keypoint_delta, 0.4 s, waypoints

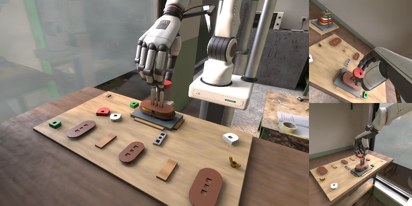R 34 214 565, 0 100 0, -52 0 -85, 39, tips 21 39 176, 30 98 178, 5 99 178, -18 94 173, -39 97 155. Base. Camera 380, 1 47 88, 100 -1 0

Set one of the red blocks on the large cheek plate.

R502530501489501488507501512t500514497i499491498m500495499l500501500 B500500500
